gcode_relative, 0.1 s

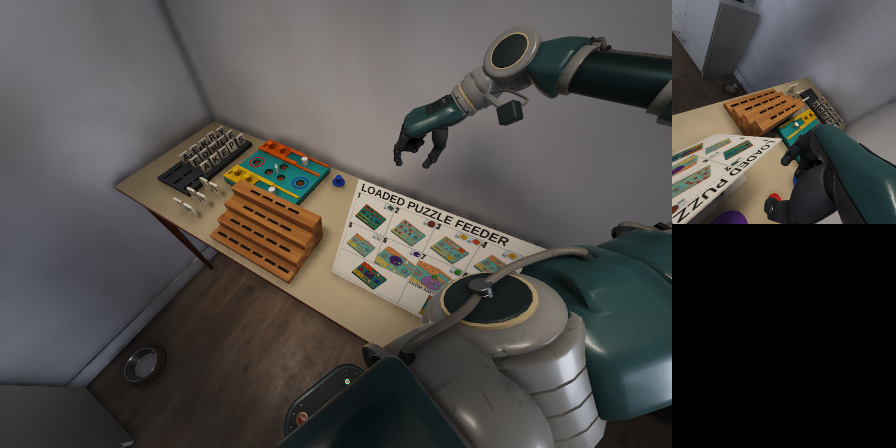R 359 -423 339, 1 -1 -100, 67 74 0, 27, tips 15 18 125, 15 75 125, 6 44 74, -10 40 66, -21 39 59. Base. Head -35 54. Camera 110 -49 691, 48 -32 -82, -57 -82 0

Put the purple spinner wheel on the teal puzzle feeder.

G91 G1 X-0.3 Y0.4 Z0.2 A0.0 B0.0 C0.0 S26.9
M100 (base) -6.7 -9.5 1.0
